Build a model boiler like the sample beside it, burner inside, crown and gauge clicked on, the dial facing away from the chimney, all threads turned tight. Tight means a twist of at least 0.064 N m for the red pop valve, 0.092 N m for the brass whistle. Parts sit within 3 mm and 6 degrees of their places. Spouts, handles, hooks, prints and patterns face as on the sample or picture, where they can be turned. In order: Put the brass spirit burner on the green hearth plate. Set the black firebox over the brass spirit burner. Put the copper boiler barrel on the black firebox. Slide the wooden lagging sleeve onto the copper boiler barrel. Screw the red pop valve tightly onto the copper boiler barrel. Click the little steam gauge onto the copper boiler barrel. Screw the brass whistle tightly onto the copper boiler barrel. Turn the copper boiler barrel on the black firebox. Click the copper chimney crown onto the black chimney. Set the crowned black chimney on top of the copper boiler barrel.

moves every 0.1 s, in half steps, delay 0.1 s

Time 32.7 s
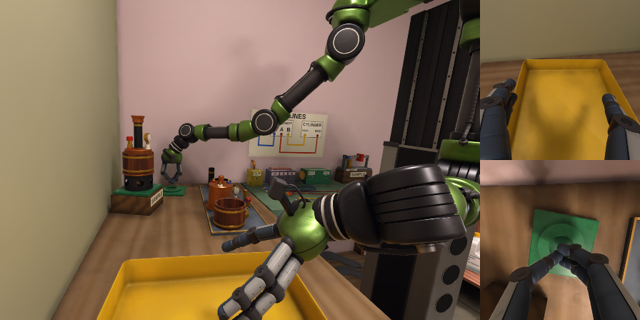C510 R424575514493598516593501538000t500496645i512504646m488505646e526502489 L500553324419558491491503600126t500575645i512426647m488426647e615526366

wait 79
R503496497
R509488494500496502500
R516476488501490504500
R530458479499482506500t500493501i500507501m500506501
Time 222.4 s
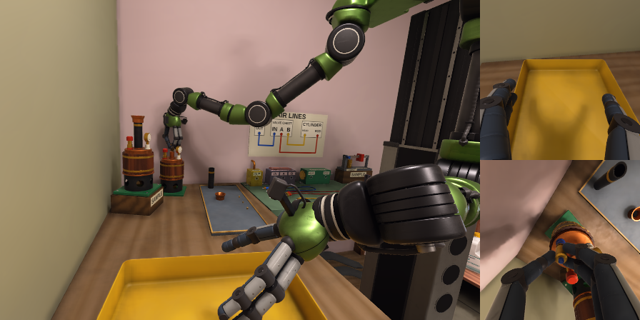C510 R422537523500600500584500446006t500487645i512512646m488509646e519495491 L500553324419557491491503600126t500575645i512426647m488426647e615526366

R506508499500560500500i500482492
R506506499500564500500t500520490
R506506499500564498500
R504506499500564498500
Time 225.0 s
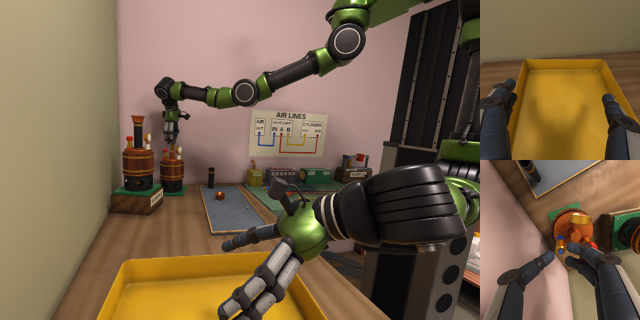C510 R422530523500600500487500401018t500482645i512519647m488516646e505476489 L501552324419557491491503600126t500575645i512426647m488426647e615526366

Rm500502500
hold
Rm500501500
R504496499500474500500t500502500i500499500m500498500
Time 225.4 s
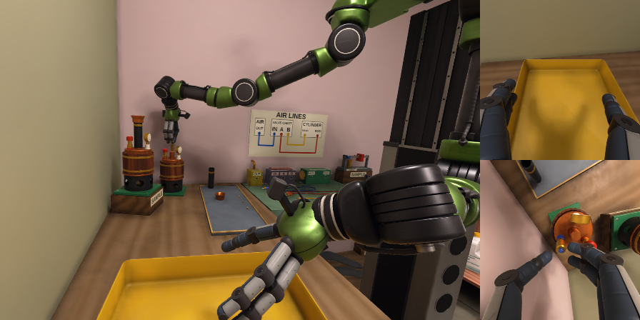C510 R422530523500600500487500401023t500480645i512520646m488519646e505476489 L500553324419558491491503600126t500575645i512426647m488426647e615526366

R504496499500432500500t500506498i500495499m500495499
R504496499500392500500t500502500i500498500m500498500
R502496501500370502500t500499500i500500501m500501500
R502496500502362501500i500501501
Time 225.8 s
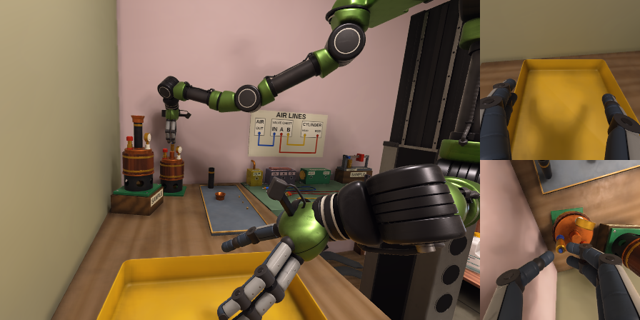C510 R422529523501600499518499402016t500483644i512517646m488516646e509483489 L500553324419558491491503600126t500575645i512426647m488426647e615526366

R502498500502360501500t500498501
R501506498502384501500
R502520500501428504500
R503530497
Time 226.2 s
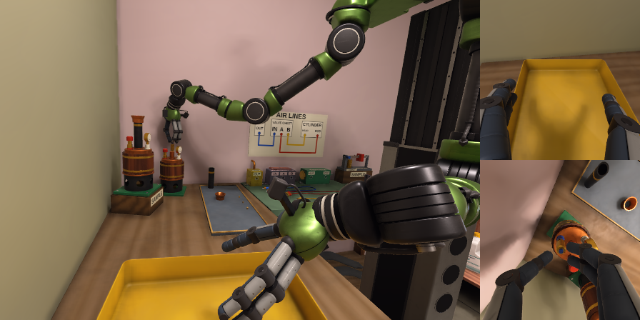C510 R422530523501600500582499443021t500480645i512518647m488518646e517493491 L501552324419557491491503600126t500575645i512426647m488426647e615526366

R506530499
R506522499500498500500t500505500i500494500m500496500
hold
Rt500505500i500494500
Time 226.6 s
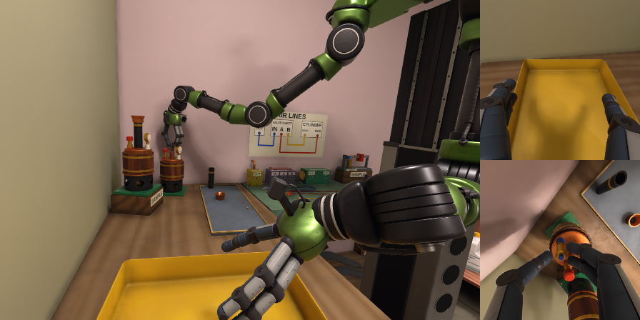C510 R422535523500600500589500455020t500481646i512518647m488518646e520495492 L500553324419558491491503600126t500575645i512426647m488426647e615526366

R502502500t500505500i500494500m500496501
R502504500500502500500t500501500i500494500m500496501
R502508500i500499499m500495500
R503512497500510500500m500494500
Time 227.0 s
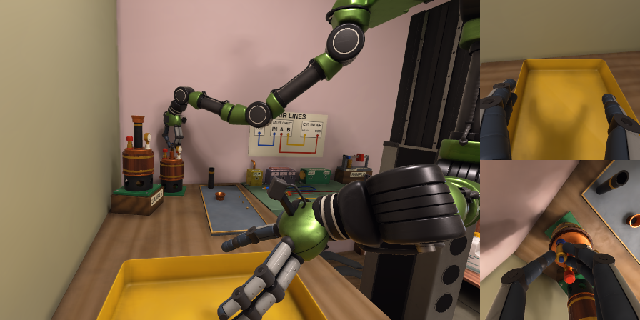C510 R422535523500600500589500455010t500486646i512512648m488514647e520495492 L500552324419557491491503600126t500575645i512426647m488426647e615526366

R501512498500520500500t500507498i500494498m500495498
R502510500500536500500t500517492i500486495m500489495
R502508500500550500500t500526486i500479491m500483491
R502508500500562500500t500527484i500477489m500481490
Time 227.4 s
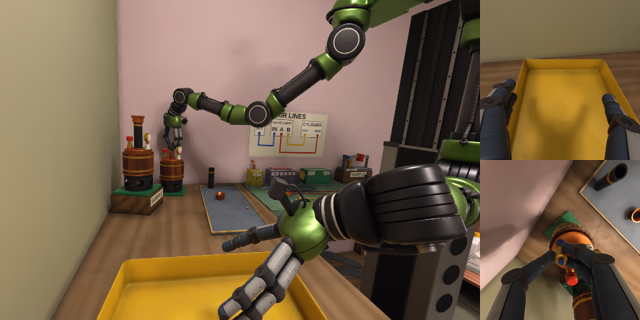C510 R422537523500600500584500446007t500487645i512510647m488510647e519495491 L501552324419557491491503600126t500575645i512426647m488426647e615526366

R504506499500568500500t500526486
R504506499500570500500
R504506499500570500500
R504506499502558500500
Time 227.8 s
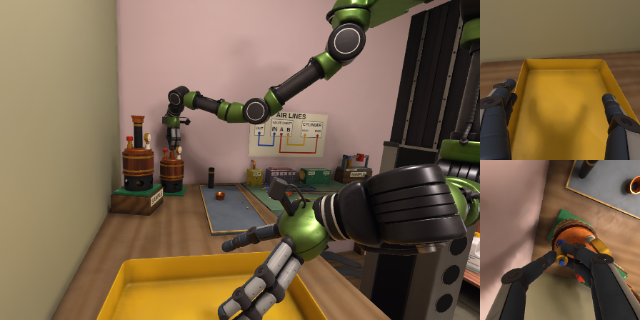C510 R422537523500600500560500420004t500488644i512510646m488509646e516492490 L501552324419557491491503600126t500575645i512426647m488426647e615526366

R502506500502538500500
hold
hold
hold
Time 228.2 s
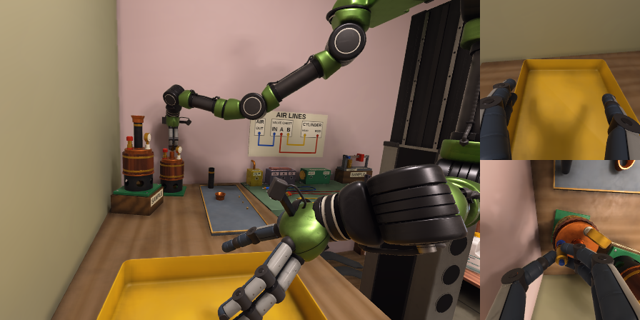C510 R422537523500600500537500407004t500488644i512509646m488510646e513488489 L501553324419557491491503600126t500575645i512426647m488426647e615526366

hold
R501502498t500513494i500489496m500490496
R501498498t500499500i500499500m500499500
Rt500499500i500501500m500501500
R502496500500500502500t500498500i500503500m500503500
R504484499t500498500i500504500m500504500
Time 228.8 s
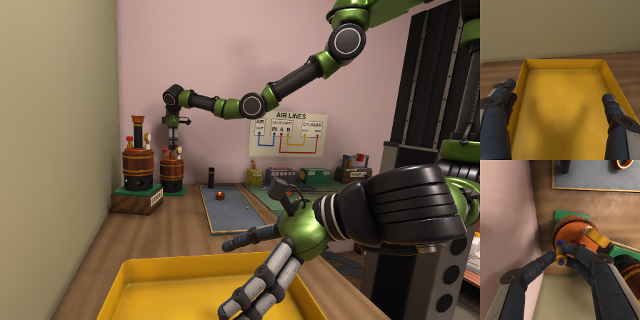C510 R422537523500600500537500407008t500486645i512510646m488511646e513488489 L500553324419558491491503600126t500575645i512426647m488426647e615526366

R504470499t500494500i500509500m500508500
R504458499t500493500i500509500m500508500
R504458499t500496500m500506500
R504470499i500503500m500502500
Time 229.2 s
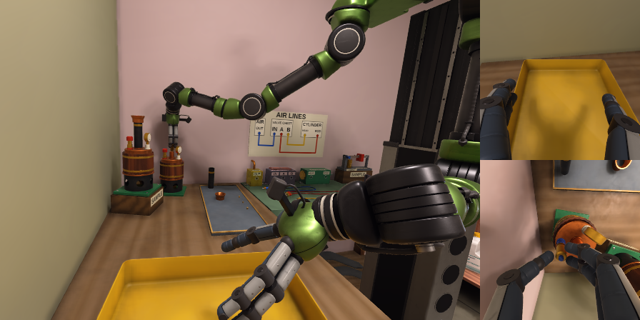C510 R422534523500600500537500407019t500481645i512517646m488517646e513488489 L500553324419558491491503600126t500575645i512426647m488426647e615526366

hold
Ri500499500
hold
hold
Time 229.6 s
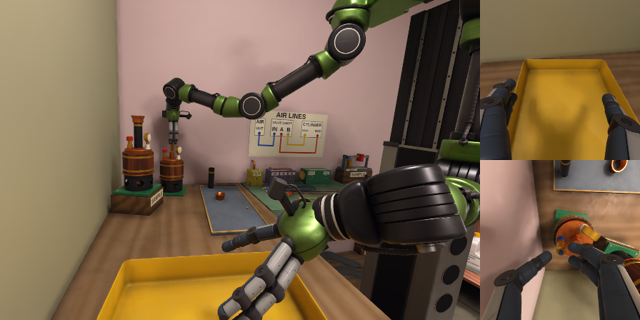C510 R422530523500600500537500407023t500479645i512520646m488520646e513488489 L500553324419558491491503600126t500575645i512426647m488426647e615526366

R501498498500498498500t500501500i500499500m500499500
R500498498500492498500t500507498i500495498m500494498
R498496499498458500500t500502500i500498500m500498500
R500496500498422500500t500508497i500493498m500494498
R502498500500392500500t500497501i500502501m500502501
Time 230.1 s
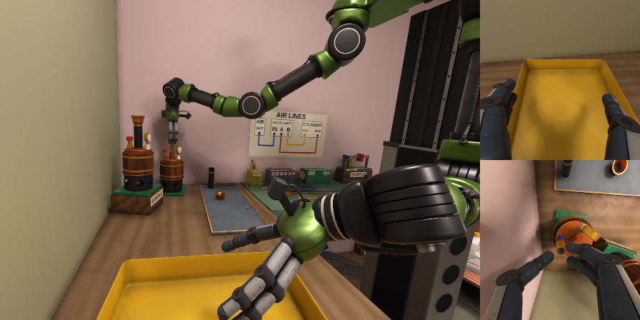C510 R422530523501600500543500410016t500483644i512517645m488516645e513488489 L500553324419558491491503600126t500575645i512426647m488426647e615526366

R502498500500388502500
R502512500500418502500t500495502
R504524499500454502500
R503528497
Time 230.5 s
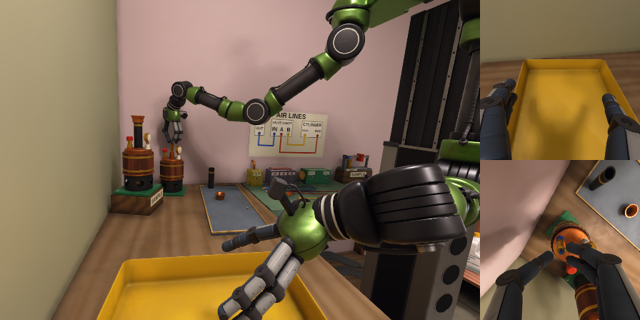C510 R422531523501600500586499449019t500481645i512518646m488517646e518493492 L501552324419557491491503600126t500575645i512426647m488426647e615526366

R503524497t500503500i500497500m500496500
Rt500504500i500496500
R504504499t500504500i500496500m500496500
Rt500504500i500496500m500495500
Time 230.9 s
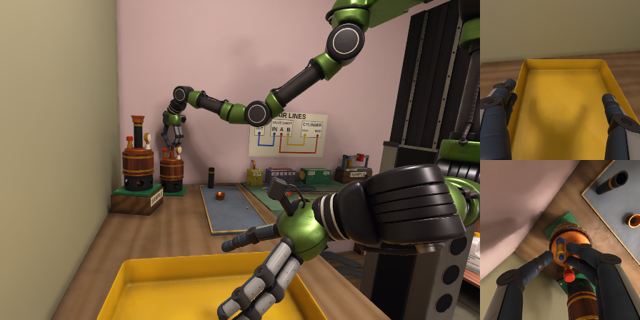C510 R422535523501600500590500456016t500482645i512517646m488516646e519495492 L500553324419558491491503600126t500575645i512426647m488426647e615526366

Rt500504500i500496500
R502498500t500504500i500496500m500495500
R502500500t500499500i500495500m500495500
Rt500505498i500496499m500496499
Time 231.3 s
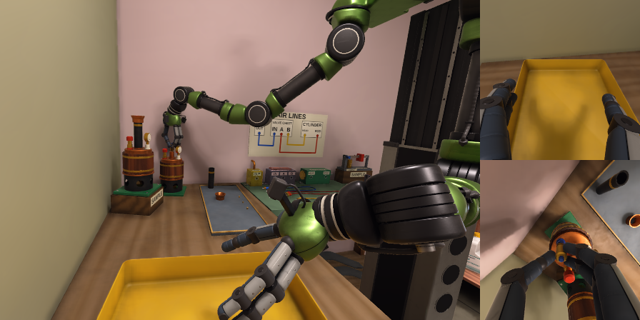C510 R422535523500600500590500456009t500486646i512513647m488511647e519495492 L500552324419557491491503600126t500575645i512426647m488426647e615526366

R504502499t500517492i500487494m500487494
R502502500500502500500t500528484i500480489m500480489
R502504500t500530482i500477488m500478488
R504504499
R503504497500502500500
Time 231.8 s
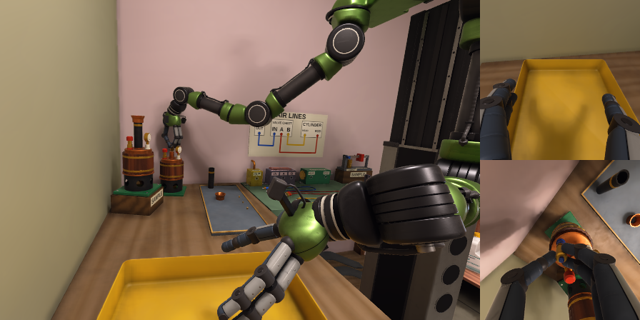C510 R421536523501600500589500455004t500488644i512511646m488509646e519495492 L500553324419558491491503600126t500575645i512426647m488426647e615526366

R504506499t500528484
R504508499500504500500
R504510499500514500500
R504514499500526500500
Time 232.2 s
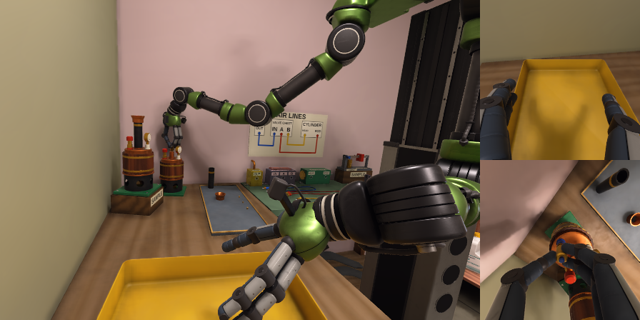C510 R421536523500600500588500452004t500488644i512511646m488509645e519494492 L501552324419557491491503600126t500575645i512426647m488426647e615526366

R504514499500542500500
R504516499500556500500
R504516499500566500500
R504516499500570500500
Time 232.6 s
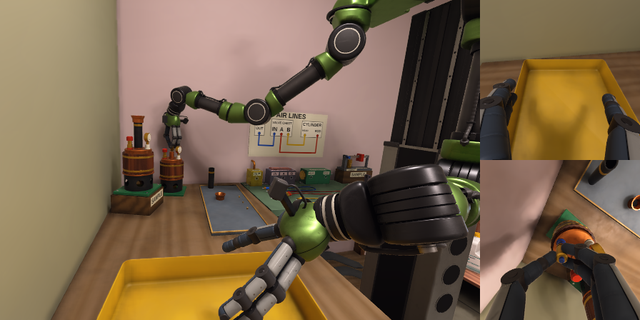C510 R422536523500600500575500433004t500488644i512510645m488509645e518493491 L501552324419557491491503600126t500575645i512426647m488426647e615526366

R504516499500572500500
R502516500500568500500
R500516498500550500500
R498514499i500479490m500476488
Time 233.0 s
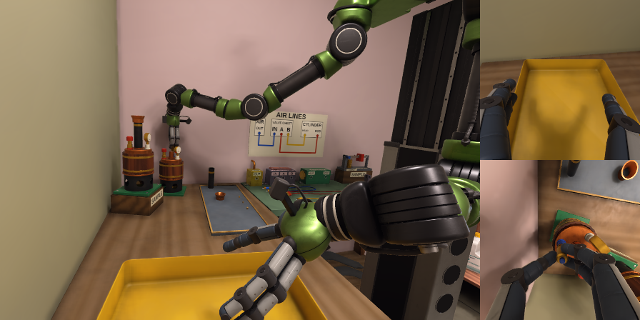C510 R423536523501600500544500410004t500489643i512509645m488511646e514489489 L501552324419557491491503600126t500575645i512426647m488426647e615526366

R498514499500512502500
hold
hold
hold
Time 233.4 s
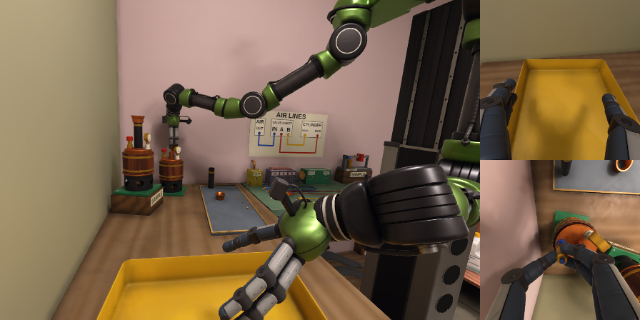C510 R423536523501600500538500407004t500489643i512509645m488511646e513487489 L501552324419557491491503600126t500575645i512426647m488426647e614526365

R495506497t500515493i500489495m500487495
R497500497t500501500i500499500m500499500
R497498497t500498500i500502500m500501500
R497496497t500497500i500503500m500502500
R499486496500500500500t500497500i500505500m500503500
R500470498t500495500i500508501m500506500
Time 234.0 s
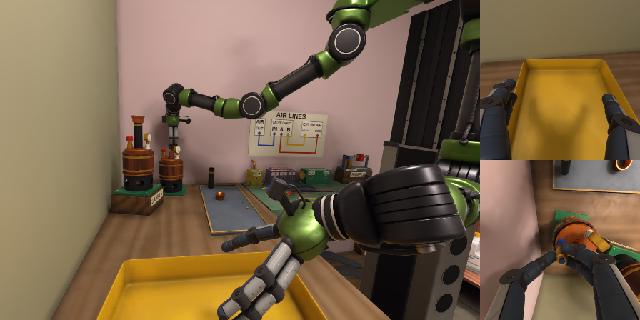C510 R422536523501600500537500407008t500486644i512509645m488513646e513488489 L500553324419558491491503600126t500575645i512426647m488426647e614526366

R501460498t500495501i500510502m500506500
R501456498i500509501
R504470499i500505501
Rt500498501i500501501
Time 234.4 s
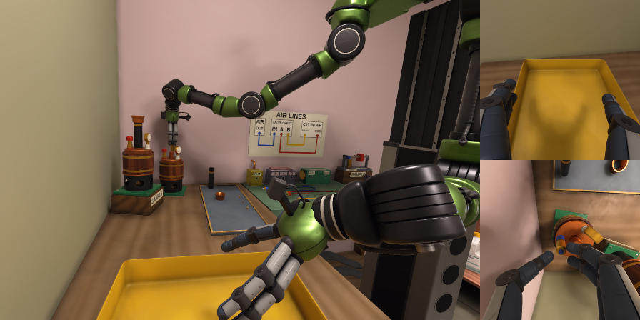C510 R422531523501600500537500407020t500481645i512519646m488519646e512487489 L500553324419558491491503600126t500575645i512426647m488426647e615526366

Ri500499500
hold
hold
hold
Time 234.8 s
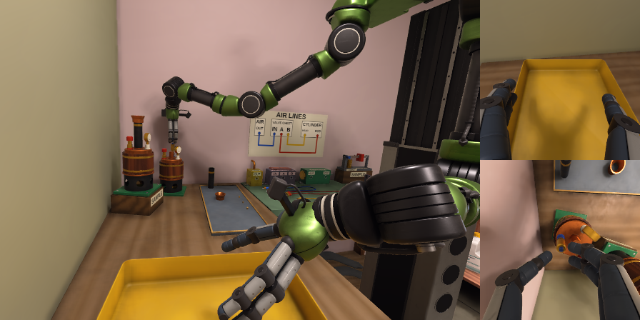C510 R422529523501600500537500407023t500480646i512520646m488520646e512487489 L500552324419558491491503600126t500575645i512426647m488426647e615526366

R505492495500506502500t500491500i500508500m500509500
R506486490500512502500t500483500i500517500m500517500
R507488486500518502500t500476500i500524500m500524500
R507492484500524502500t500473500i500528500m500527500
R508496482500528502500t500472500i500529500m500529500
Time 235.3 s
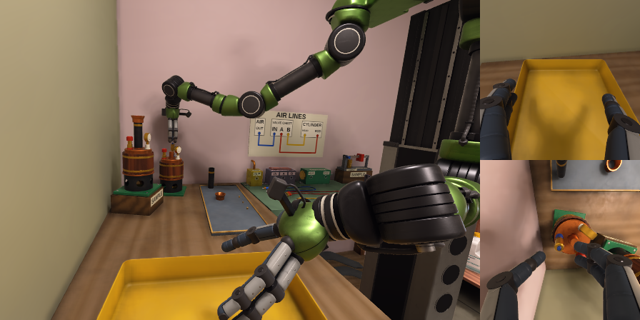C510 R422528522500600500532500405051t500465646i512533647m488533646e512487488 L500552324419557491491503600126t500575645i512426647m488426647e615526366

R508496480501532504500
R510496479501532504500t500488499
R509498477499532504500
R510498479499530502500
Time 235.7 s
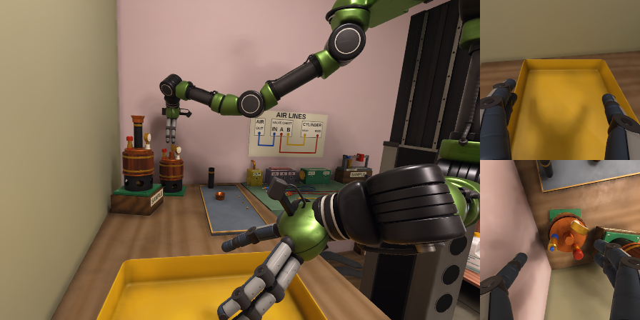C510 R423527519498600500515501401105t500439646i512561647m488561647e511486486 L500553324419558491491503600126t500575645i512426647m488426647e615526366

R508498480499530502500
R508498484500526502500
R507498486500520502500
R506498490500512500500
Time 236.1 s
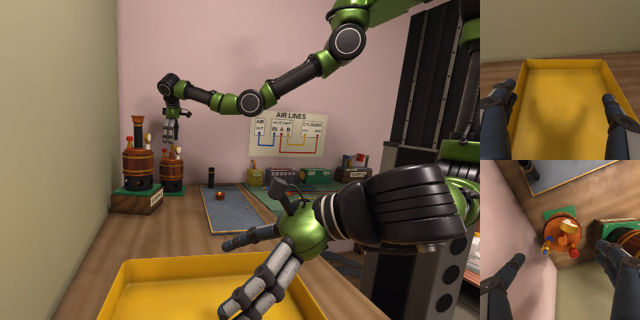C510 R424527516496600500498500400108t500437645i512562647m488562646e510485485 L500552324419557491491503600126t500575645i512426647m488426647e615526366

R505498495500506500500
hold
R502498500
hold
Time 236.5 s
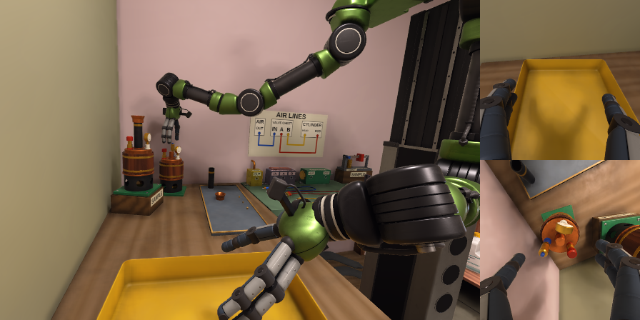C510 R424528515496600501492500400108t500437645i512562647m488562646e510485484 L500553324419558491491503600126t500575645i512426647m488426647e615526366

hold
R504512499500504500500
R504528499500510502500
R504554499500518502500
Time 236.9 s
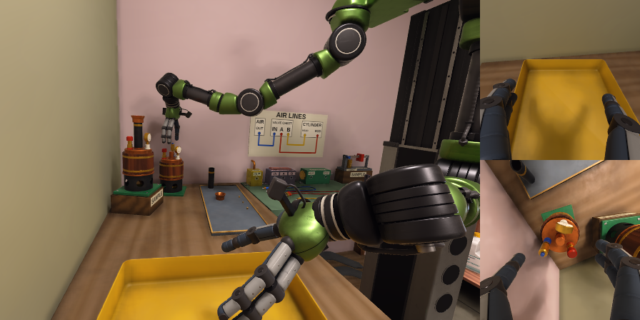C510 R424528515496600501492500400108t500437645i512562647m488562646e510485484 L500553324419558491491503600126t500575645i512426647m488426647e615526366

R504572499500524502500
R504580499500526502500
R502578500500524502500t500505500i500496500m500495500
R502564500500516502500t500506500
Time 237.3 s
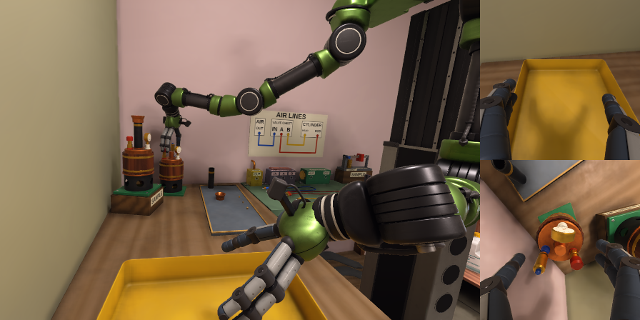C510 R424539515496600501480500402108t500437645i512562647m488562646e509484484 L500553324419558491491503600126t500575645i512426647m488426647e615526366

R504548499i500495500m500495500
R504528499t500506500i500495500m500495500
Rt500506500i500495500m500494500
Rt500506500i500495500
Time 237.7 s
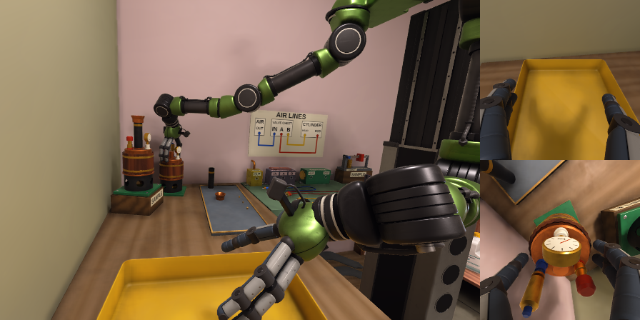C510 R424549515495600502473500404097t500443645i512557647m488557646e507481484 L500553324419558491491503600126t500575645i512426647m488426647e615526366

Rt500506500i500495500m500494500
Rt500506500i500495500m500494500
Rt500500501i500499500m500499500
Rt500509501i500494501m500493501
Rt500518499i500487500m500487500
Rt500526498i500481500m500481500
hold
R504494499t500525497i500480499m500480499
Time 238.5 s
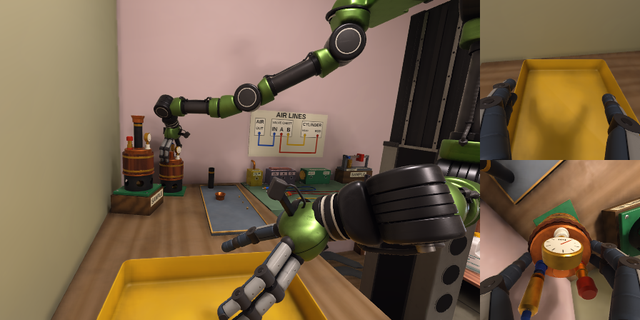C510 R424549515495600502473500404084t500450645i512552647m488551646e507481484 L500552324419558491491503600126t500575645i512426647m488426647e615526366

R505490497
R505488497500494502500
R504488499500480502500
R504488499500468502500
